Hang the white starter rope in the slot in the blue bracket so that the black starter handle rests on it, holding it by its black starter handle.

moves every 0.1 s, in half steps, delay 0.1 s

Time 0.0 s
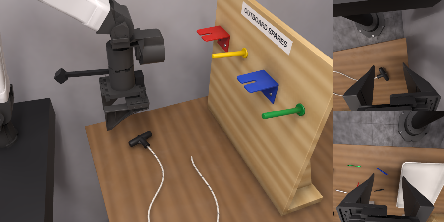C543 R522642260501600500477501597075 L467642401501600500478501598075

hold
L506500500498488499500
L516502497496470499500
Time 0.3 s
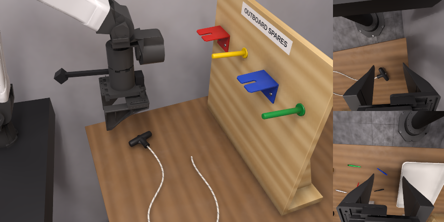C543 R522642260501600500477501597075 L467642402501600500478501598075

L527504495492446497500
L539504492490424499500
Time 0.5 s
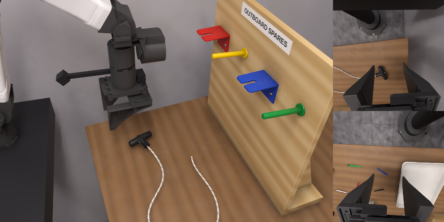C543 R522642260501600500477501597075 L469642401502600498467502594075

L545508493487410500500
L548510491485404499500
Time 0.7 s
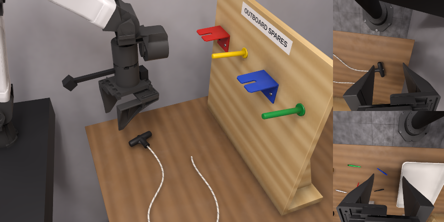C543 R522642260501600500477501597075 L472643401503600496444505583075

L545510493483404500500
L543510492482404502500
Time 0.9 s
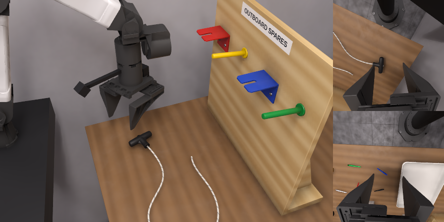C543 R522642260501600500477501597075 L476644400505600492421509561075

L541512493482404502500
L536514494482404504500
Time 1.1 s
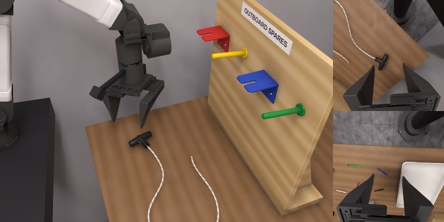C543 R522642260501600500477501597075 L480645399507599488406511534075

L532516494481406506500
L525514494478406507500
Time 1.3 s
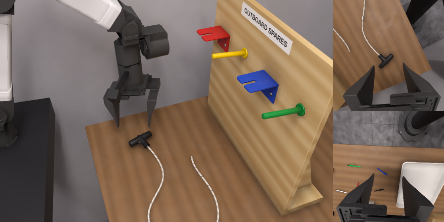C543 R522642260501600500477501597075 L483646399510598485401510503075

L520514497480412508500
L514510496483426507500
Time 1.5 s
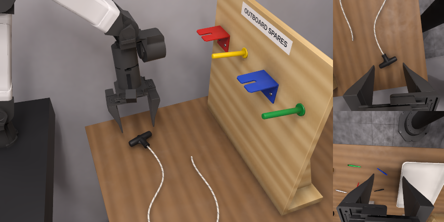C543 R522642260501600500477501597075 L485647398512598482404507472075

L511508498485444505500
L507506498490464503500
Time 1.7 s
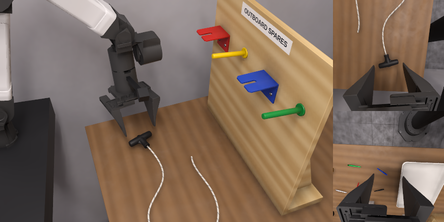C543 R522642260501600500477501597075 L487648398514597480413502451075

L504502499496482501500
L502500501498492499500
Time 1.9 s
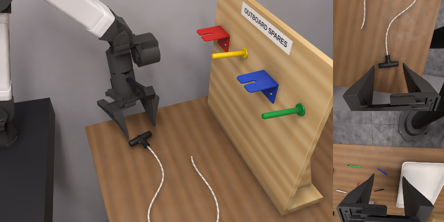C543 R522642260501600500477501597075 L487649398515597479418500443075

hold
hold
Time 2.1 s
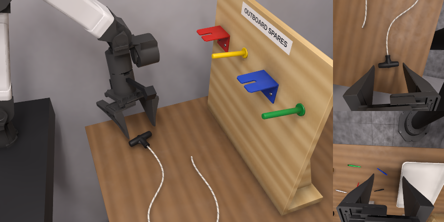C543 R522642260501600500477501597075 L487649398515597479419500441075

L501500498
L500514500499498496500
L499528504501496492500
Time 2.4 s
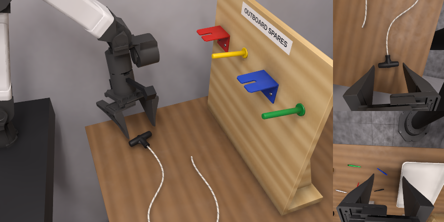C543 R522642260501600500477501597075 L487649398515597479419500441075

L501536504
L501536503
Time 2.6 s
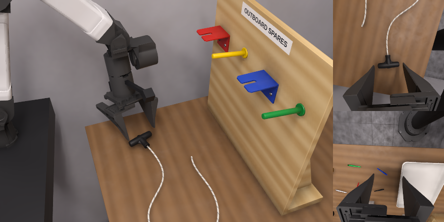C543 R522642260501600500477501597075 L487652398517596480419502441075

L502530501
L501522498
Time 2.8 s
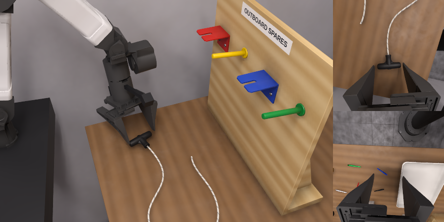C543 R522642260501600500477501597075 L487655399518596480420503440075

L501512498
hold
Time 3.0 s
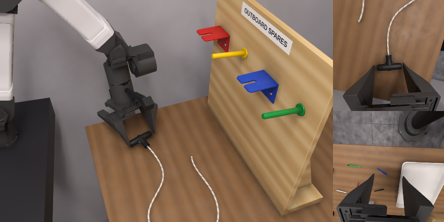C543 R522642260501600500477501597075 L487658399518596480420503440075

hold
hold
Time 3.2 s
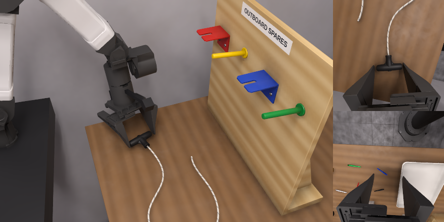C543 R522642260501600500477501597075 L487658399518596480420503440075

L501502498498500499460
L501502498498500499460
L500500500498500499460
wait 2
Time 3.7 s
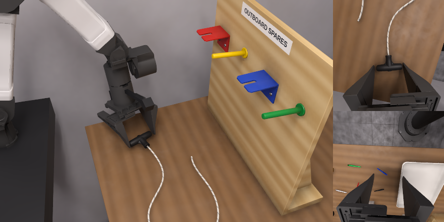C543 R522642260501600500477501597075 L487658399519596480420503440075

L501500498498500499460
L501500498498500499490
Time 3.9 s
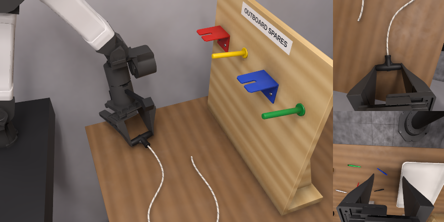C543 R522642260501600500477501597075 L487658399519596480420503440064

L501502498500500500490
L501492498500500500490
L503472499501502498500
L504452499508512494500
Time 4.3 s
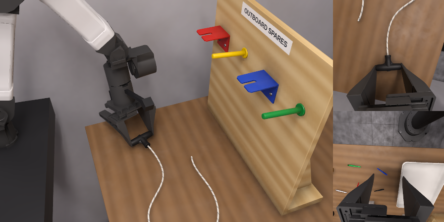C543 R522642260501600500477501597075 L487658399518596480420503440064

L508436496519526488500
L508426490531540483500
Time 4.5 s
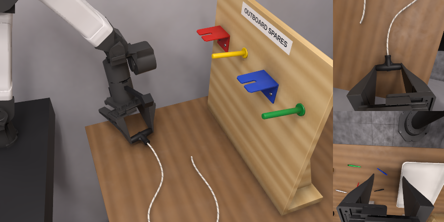C543 R522642260501600500477501597075 L487654399519596481419505442064

L512416485539550480500
L516408478544556477500
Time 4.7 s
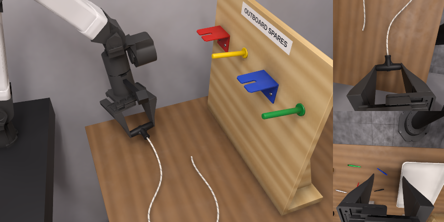C543 R522642260501600500477501597075 L488647398522597487413514453064

L520404473545556475500
L525400471547556476500
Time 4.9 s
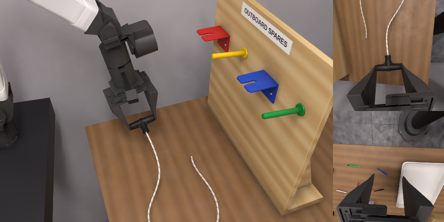C543 R522642260501600500477501597075 L489639396528596496408526472064

L531396466548554479500
L536392464550552479500
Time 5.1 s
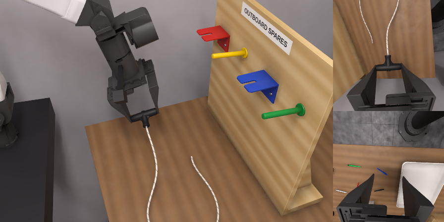C543 R522642260501600500477501597075 L492630393536593504407536493064

L539394461550552477500
L542394458550550477500
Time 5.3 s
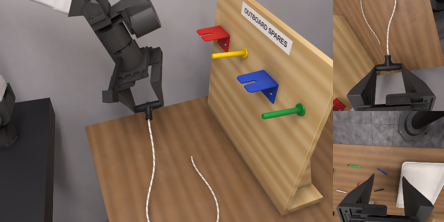C543 R522642260501600500477501597075 L495620390543589512410541515064

L546394453553548476500
L550396450555546477500
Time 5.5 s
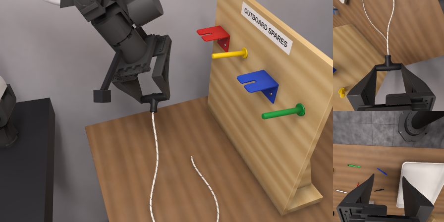C543 R522642260501600500477501597075 L499610386552583518418544537064

L554402449557544478500
L560406449559542476500
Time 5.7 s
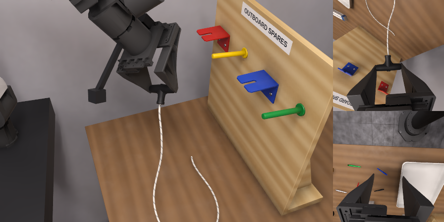C543 R522642260501600500477501597075 L504600381562575524428542555064

L564410451560540474500
L567418456561534473500
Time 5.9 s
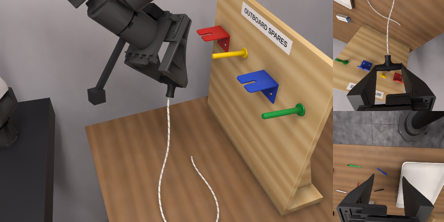C543 R522642260501600500477501597075 L509591376571565528440534572064

L571428461561530471500
L570442470556524473500
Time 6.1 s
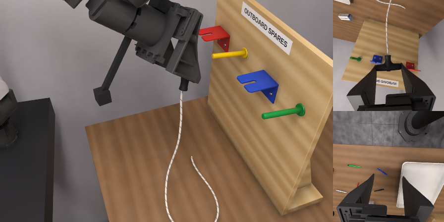C543 R522642260501600500477501597075 L515584372579553530452523584064

L565458483546518478500
L553476493531510485500
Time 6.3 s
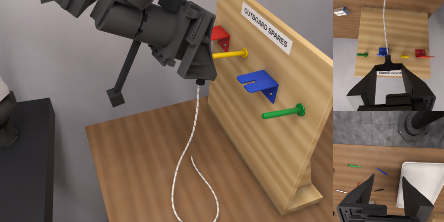C543 R522642260501600500477501597075 L522578369586540532461510592064

L542490500516504491500
L527498503
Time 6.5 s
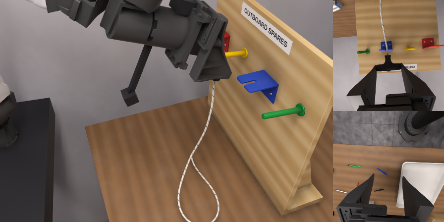C543 R522642260501600500477501597075 L527576368589532532465502594064

L516498503
hold
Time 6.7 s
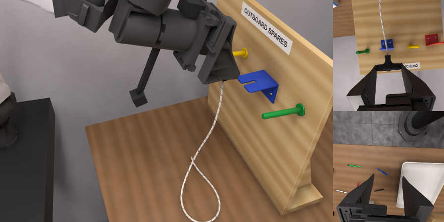C543 R522642260501600500477501597075 L530576368590530533466500594064

hold
hold
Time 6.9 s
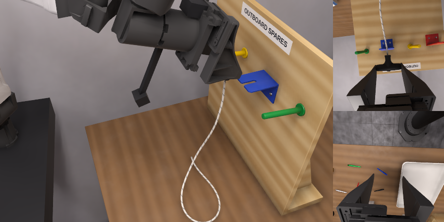C543 R522642260501600500477501597075 L530576368590530533466500594064

L515504501499500497500
L524510504498498495500
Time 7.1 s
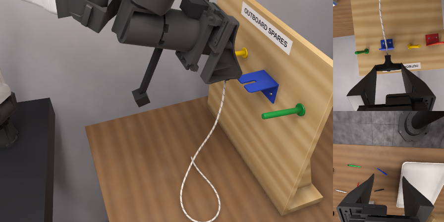C543 R522642260501600500477501597075 L530576368590530533466500594064

L533510508496496492500
L539508510496496492500
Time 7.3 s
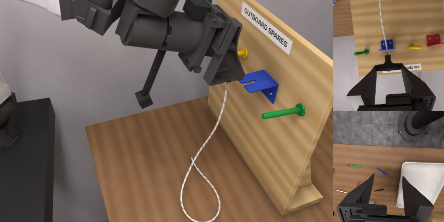C543 R522642260501600500477501597075 L532577369590530533465500594064

L543506511
L542500513
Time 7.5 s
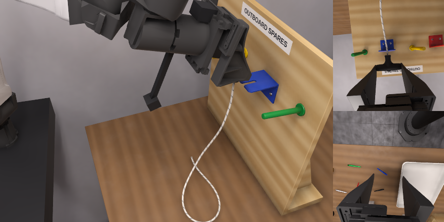C543 R522642260501600500477501597075 L535578370590528534464502593064

L538498511
L533500509
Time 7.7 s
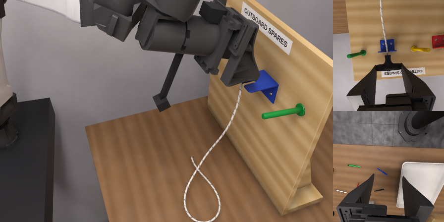C543 R522642260501600500477501597075 L539579371590528535463503593064

L523506506
L516510503
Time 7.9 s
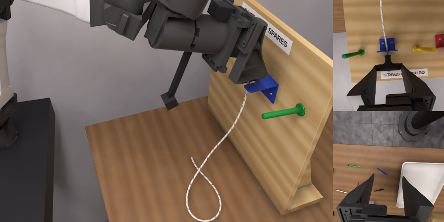C543 R522642260501600500477501597075 L542579372590527535463503593064

L508510501
L504508499
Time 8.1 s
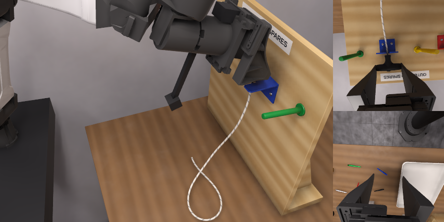C543 R522642260501600500477501597075 L543580372590528535463503593064

hold
hold
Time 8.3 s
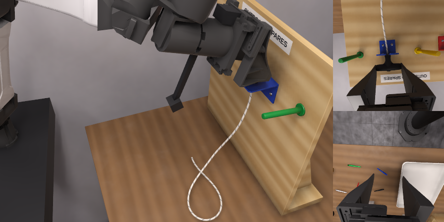C543 R522642260501600500477501597075 L544581372590527535463503593064

L502504501500500500500
hold
L500502500500500500511
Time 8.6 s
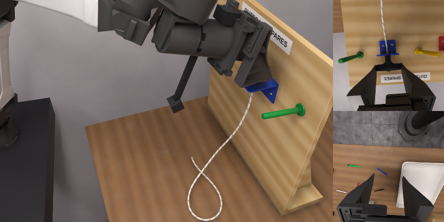C543 R522642260501600500477501597075 L544581372590527535463503593064

hold
hold
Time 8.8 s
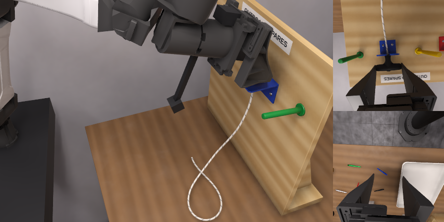C543 R522642260501600500477501597075 L544581372590527535463503593075

hold
L498502499
L487500493
